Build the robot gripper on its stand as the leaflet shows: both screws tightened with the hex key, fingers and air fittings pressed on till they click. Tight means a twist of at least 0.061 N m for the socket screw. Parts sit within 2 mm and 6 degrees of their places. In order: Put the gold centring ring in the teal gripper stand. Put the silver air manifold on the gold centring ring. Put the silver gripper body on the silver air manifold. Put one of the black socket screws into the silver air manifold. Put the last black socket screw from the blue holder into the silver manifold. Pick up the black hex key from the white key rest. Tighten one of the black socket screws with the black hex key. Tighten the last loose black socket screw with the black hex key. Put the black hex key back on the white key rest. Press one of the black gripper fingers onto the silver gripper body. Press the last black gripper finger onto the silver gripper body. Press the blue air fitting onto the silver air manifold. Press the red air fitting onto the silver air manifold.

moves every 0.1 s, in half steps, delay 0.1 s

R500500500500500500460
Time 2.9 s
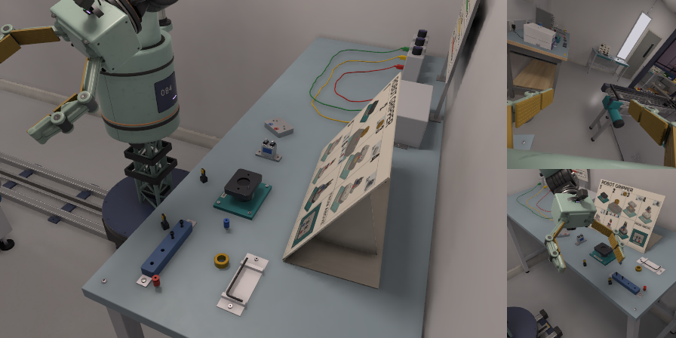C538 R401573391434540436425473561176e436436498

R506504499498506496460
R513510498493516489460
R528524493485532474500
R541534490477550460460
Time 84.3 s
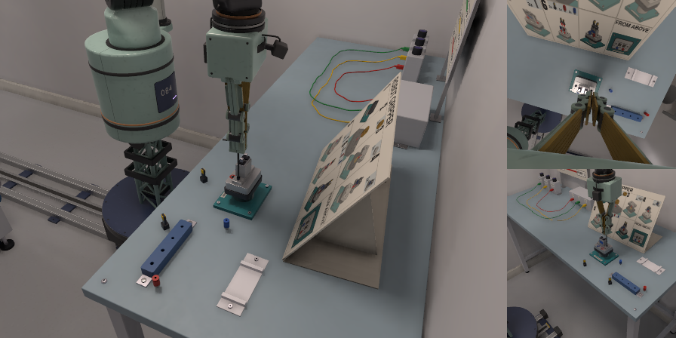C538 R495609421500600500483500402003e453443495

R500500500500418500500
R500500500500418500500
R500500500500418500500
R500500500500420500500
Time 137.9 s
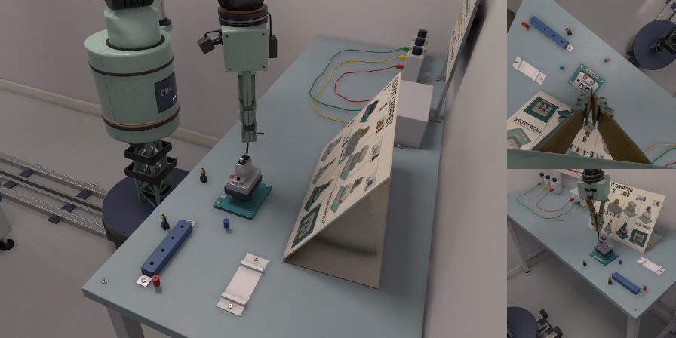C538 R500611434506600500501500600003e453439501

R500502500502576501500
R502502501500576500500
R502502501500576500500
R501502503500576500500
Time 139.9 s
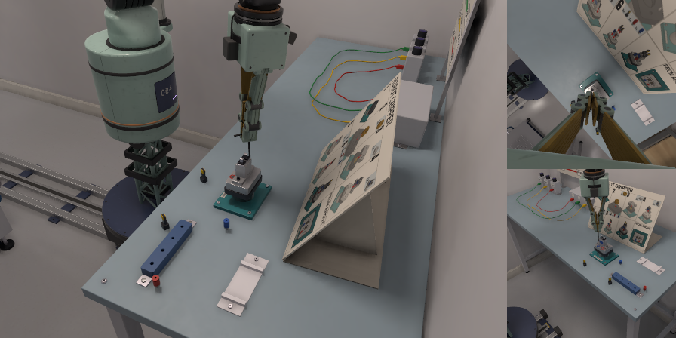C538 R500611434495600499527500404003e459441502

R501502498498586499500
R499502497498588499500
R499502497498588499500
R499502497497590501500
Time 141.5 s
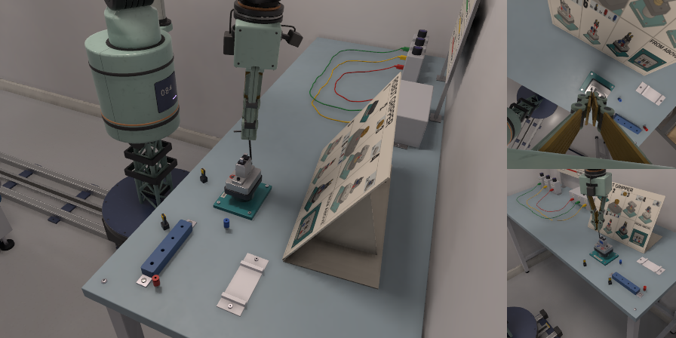C538 R500609434495600499508499400003e458440502

R500500500500416500500
R500500500499416502500
R500500500500418500500
R499502502501420503500
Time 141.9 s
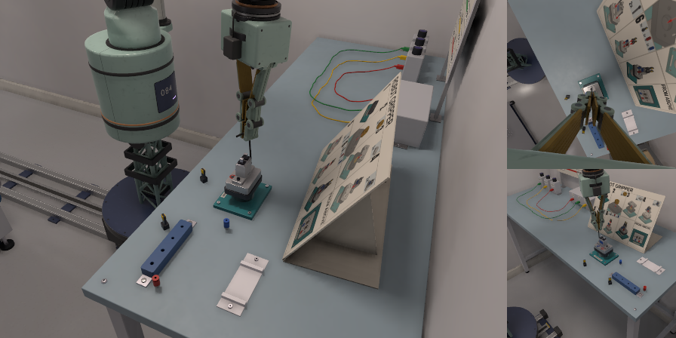C538 R500609434497600496565499424003e457439504

R500500500501422503500
R500500500500424500500
R500500500500424500500
R500500500500424500500
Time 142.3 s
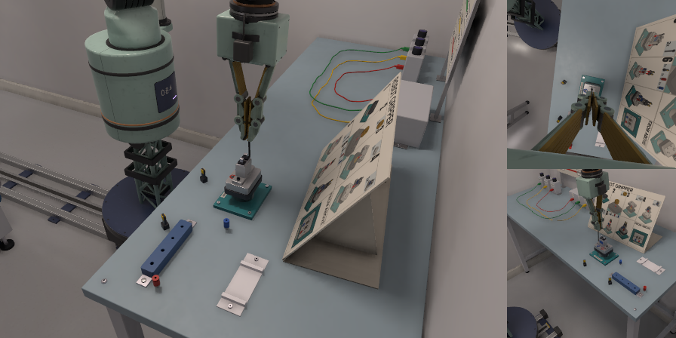C538 R500609434498600495596500471003e457438505

R500500500500426500500
R498500499500426500500
R498500499501426498500
R500500500501426498500
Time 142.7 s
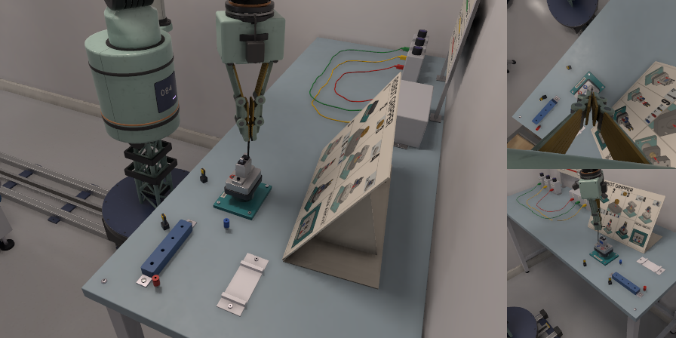C538 R500609434501600494596500527003e455438505

R500502500500426500500
R500500500500426500500
R500500500500426500500
R498500499500426500500
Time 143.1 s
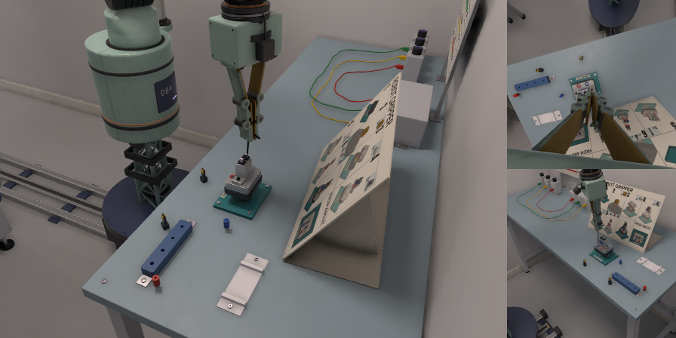C538 R500609434504600496568500573003e454438504

R500502500500426500500
R500500500500424500500
R500500500500424500500
R500500500500422500500
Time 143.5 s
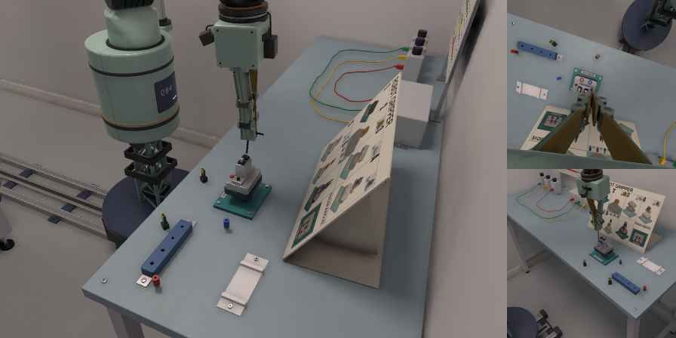C538 R500610434505600499519500598003e453438503

R498500499500422500500
R498500499500422500500
R501500498500420500500
R503500499500418500500
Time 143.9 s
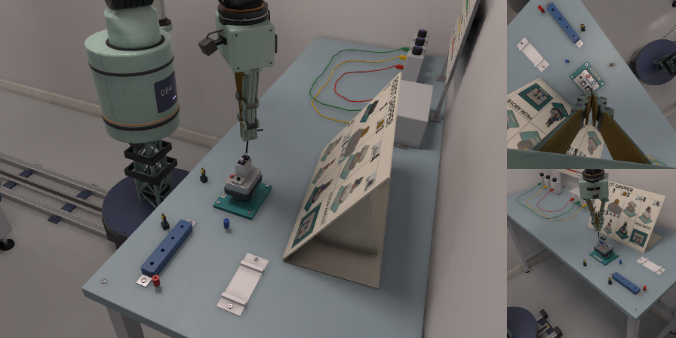C538 R500610434505600502462500593003e453439501

R500500500502416501500
R500500500500414500500
R500502500500412500500
R500502500500420500500
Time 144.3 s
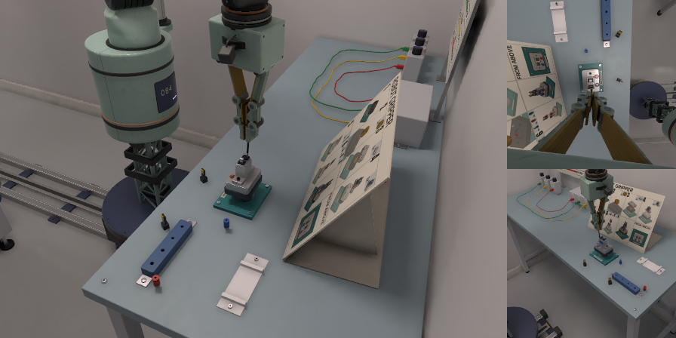C538 R500610434503600505415500552003e454440500

R500500500500452500500
R500500500
hold
R500500500500500500500
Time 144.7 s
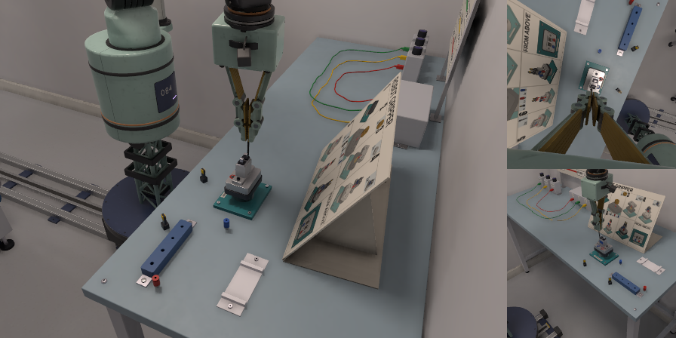C538 R500610434501600505403500525003e455441499

R500500500
R500506500
R500510500
R500508500
hold
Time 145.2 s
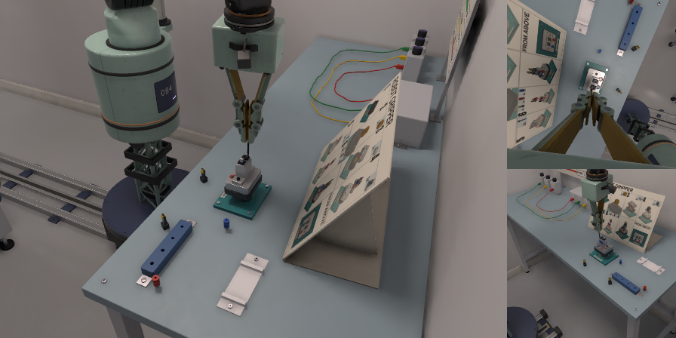C538 R500611434501600506403500525003e456442499

hold
R500502500500534500500
R500502500500570500500
R498502499500586500500
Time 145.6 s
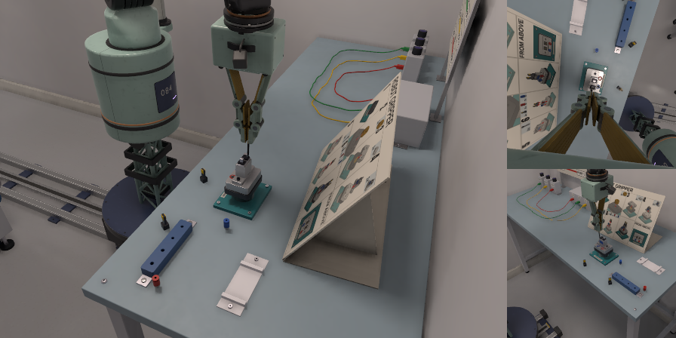C538 R500611434502600505409500541003e455441499

R498502499500586500500
R499502502500584500500
R499502502500582500500
R499502502502582501500
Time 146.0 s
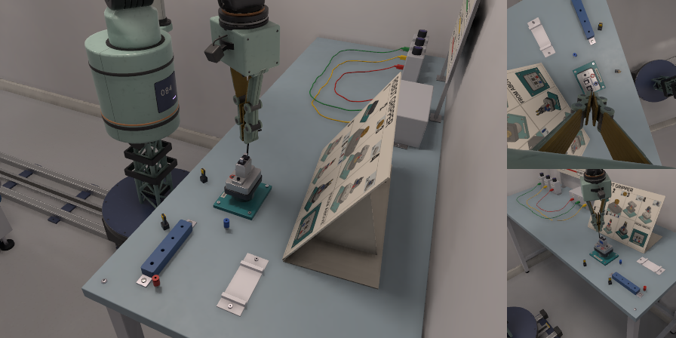C538 R500611434505600502450501587003e454440500

R500502500502582501500
R499502502502578501500
R501502503502576501500
R500502500500576500500
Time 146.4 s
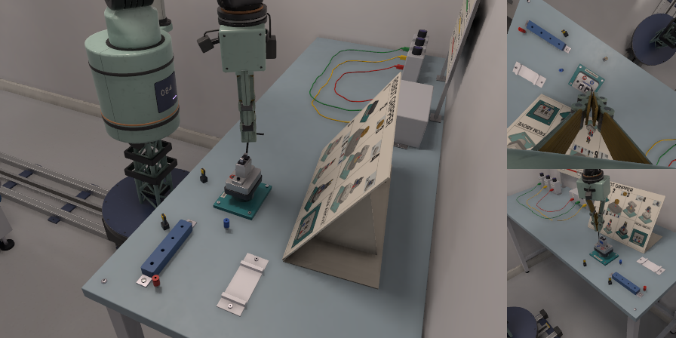C538 R500611434506600499507500600003e453439502

R500502500500574500500
R499502502500574500500
R501502503500576500500
R502502501502574501500
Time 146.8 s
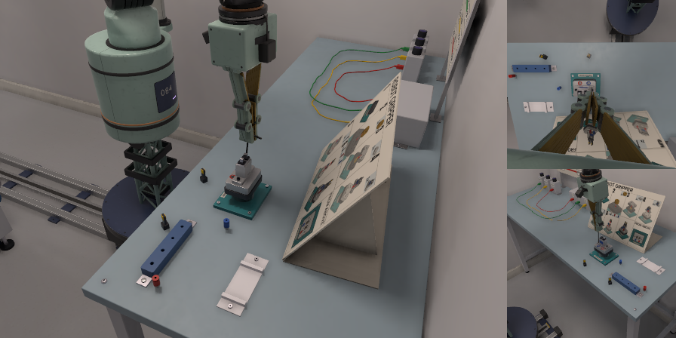C538 R500611434505600496559500581003e454438503

R502502501503574499500
R502502501501572498500
R502502501500574500500
R502502501500574500500
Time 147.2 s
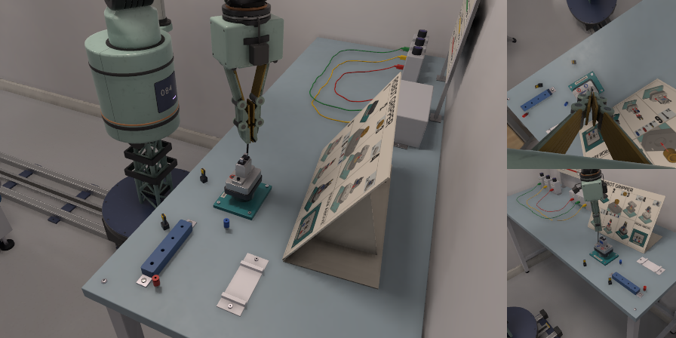C538 R500611434503600495593500538003e455438504

R501504498500574500500
R500504500500576500500
R500502500500576500500
R502502501500576500500
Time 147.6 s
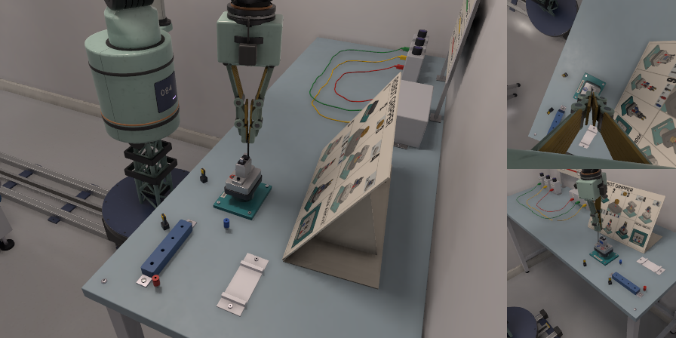C538 R500611434499600494599500483003e456439504

R502502501499576497500
R503504499499576497500
R503504499501578498500
R504504498500580500500
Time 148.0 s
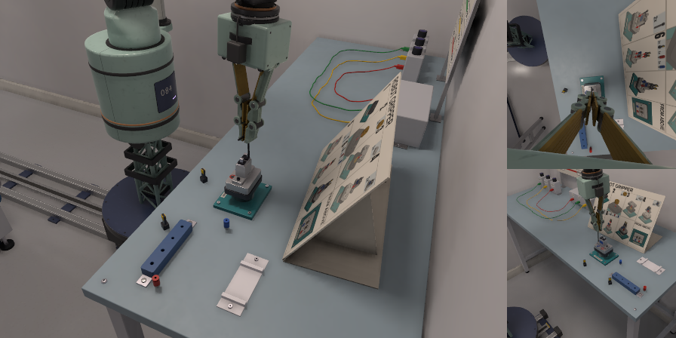C538 R500611434496600496574500433003e458439504

R503504499498582499500
R503504499498584499500
R502504497499584497500
R502504497498586499500
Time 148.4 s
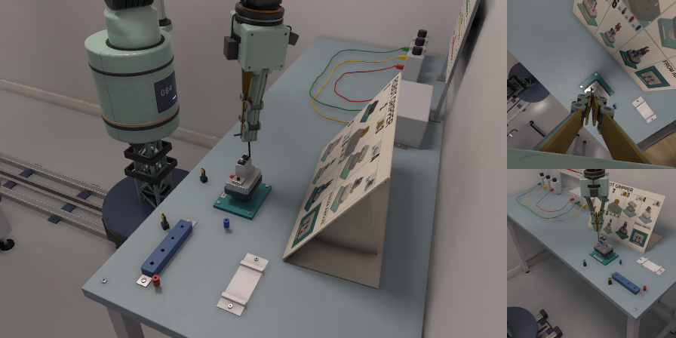C538 R500611434494600499522500402003e459441502

R502504497498586499500
R501504498497586498500
R500504496497588498500
R500504496497586501500
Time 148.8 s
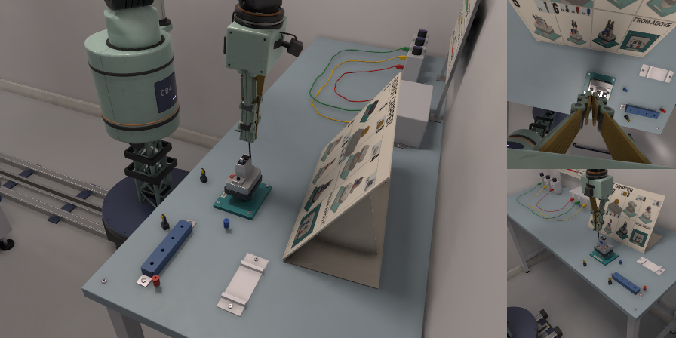C538 R500611434495600503460501408003e459442500

R500504496497566501500
R500502496497540501500
R499496497497512501500
R499490497497490501500
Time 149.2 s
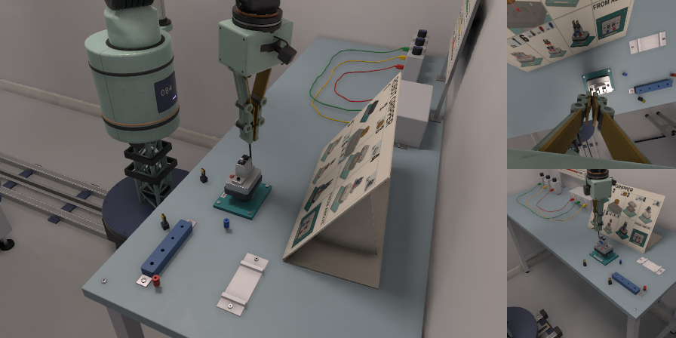C538 R500611434496600505426500433003e458442499

R498490499497454501500
R497494501497424501500
R498498499499410502500
R498500499499408502500
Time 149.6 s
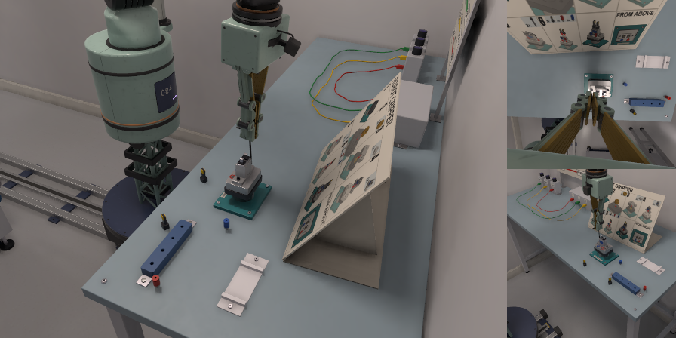C538 R500610434496600502457500410003e458441501

R498500499499410502500
R500500500499412502500
R500500500499414502500
R500500500499416502500
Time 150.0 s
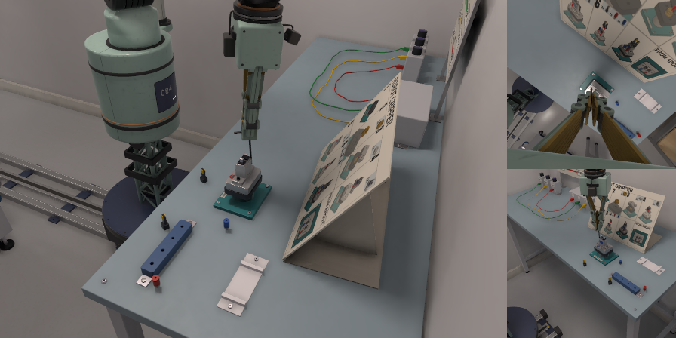C538 R500610434495600498521500402003e458440503

R497500501499418502500
R499500502499418502500
R499500502502420501500
R500500500502422501500
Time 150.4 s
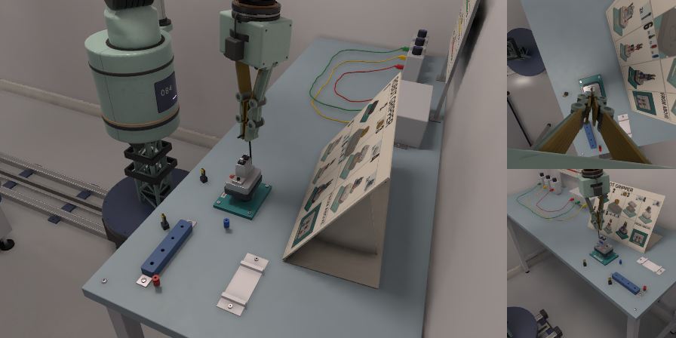C538 R500610434497600495573499432003e457439504

R499500497502424501500
R500500500500424500500
R500498500498426499500
R500498500498428499500
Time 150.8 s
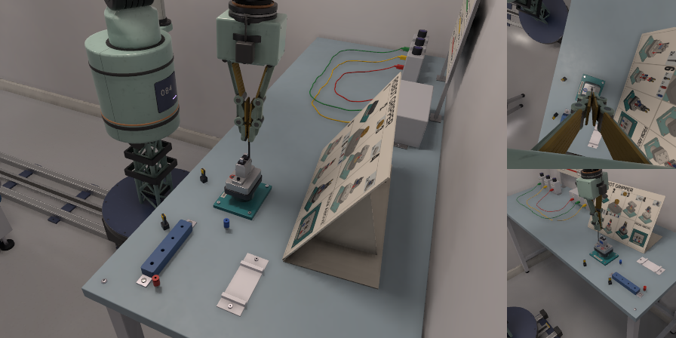C538 R500610434499600495598500483003e456438505

R498500499500428500500
R497502501500426500500
R498502499500426500500
R500500500500426500500
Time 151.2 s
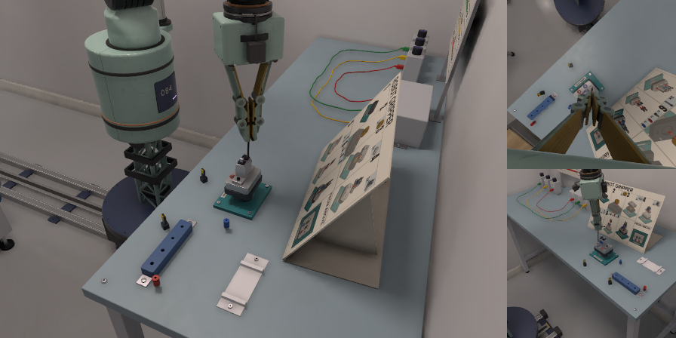C538 R500610434503600495593499536003e455438505

R500500500500426500500
R500500500500426500500
R500500500500426500500
R500500500500426500500
